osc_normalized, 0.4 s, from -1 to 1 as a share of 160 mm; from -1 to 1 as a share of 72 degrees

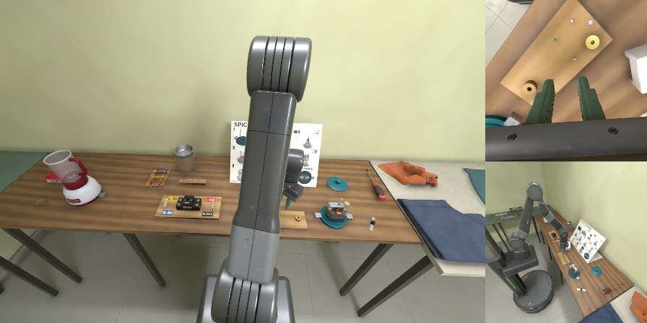R 438 -142 83, 0 0 -100, 68 74 -1, 27. Base. Camera -84 2 738, 76 3 -64, 4 -100 0

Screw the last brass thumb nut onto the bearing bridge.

[-0.001, 0.298, -0.139, -0.002, -0.005, 0.239, 0.51, 0.000, 0.000, 0.000]
